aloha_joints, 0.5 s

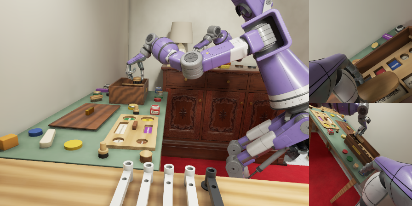R joints 75 66 -20 132 87 -84 9, 418 -199 990, 0 0 -100, 71 71 0, 96, tips 15 -12 123, 24 106 124, 6 106 125, -10 40 66. L joints 91 30 -42 81 28 -89 48, 674 234 898, -1 0 -100, -93 -37 1, 37, tips 14 -4 125, 21 -56 125, 4 -56 124, -10 -41 66. Torso joints 358. Base. Camera 109 1218 1072, 39 -88 -27, -91 -41 4
[1.588, 0.530, -0.738, 1.406, 0.488, -1.561, 0.839, 0.38, 0.014, -0.004, 0.125, 0.021, -0.056, 0.125, 0.004, -0.056, 0.124, -0.010, -0.041, 0.066, 1.301, 1.147, -0.356, 2.302, 1.517, -1.463, 0.164, 1.00, 0.015, -0.012, 0.123, 0.024, 0.106, 0.124, 0.006, 0.106, 0.125, -0.010, 0.040, 0.066, 0.358, 0.000, 0.000, 0.000]

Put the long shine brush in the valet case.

[1.506, 0.488, -0.762, 1.297, 0.416, -1.396, 0.851, 0.23, 0.013, -0.016, 0.125, 0.020, -0.052, 0.123, 0.005, -0.049, 0.121, -0.010, -0.041, 0.066, 1.299, 1.148, -0.355, 2.301, 1.517, -1.461, 0.163, 1.00, 0.015, -0.012, 0.123, 0.024, 0.106, 0.124, 0.005, 0.106, 0.125, -0.010, 0.040, 0.066, 0.358, 0.000, 0.000, 0.000]
